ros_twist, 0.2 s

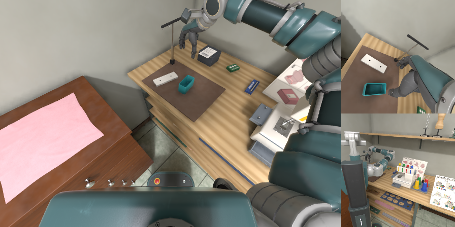R 653 -83 230, 0 -1 -100, 88 48 0, 74, tips 15 2 125, 24 92 125, 6 91 126, -10 40 66, -21 39 60. Base. Head 0 59. Camera 122 -3 537, 51 0 -86, 0 -100 0

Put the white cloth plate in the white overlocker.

twist: {linear: {x: 0.052, y: 0.137, z: -0.192}, angular: {x: 0.04, y: 0.02, z: 0.05}}
gripper: {position: 0.075}
thumb: {thumb_x: 0.000, thumb_y: 0.000, thumb_z: 0.000}
index: {index_x: 0.000, index_y: 0.000, index_z: 0.000}
middle: {middle_x: 0.000, middle_y: 0.000, middle_z: 0.000}
ring: {ring_x: 0.000, ring_y: 0.000, ring_z: 0.000}
little: {little_x: 0.000, little_y: 0.000, little_z: 0.000}
cmd_vel: {linear: {x: 0.000, y: 0.000}, angular: {z: 0.00}}
head: {pan: 0.00, tilt: 0.00}
